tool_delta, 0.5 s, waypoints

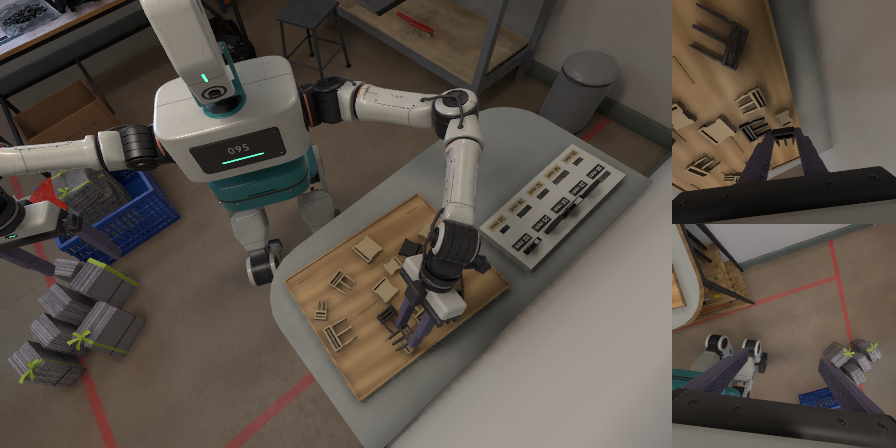R -589 602 289, 0 100 0, -97 0 -23, 128. L 69 759 166, -25 91 -33, 43 -20 -88, 39. Base. Camera 833, -9 87 49, 99 11 0

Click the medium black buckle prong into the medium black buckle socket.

R500500500 L604487430493538554461 B500500500
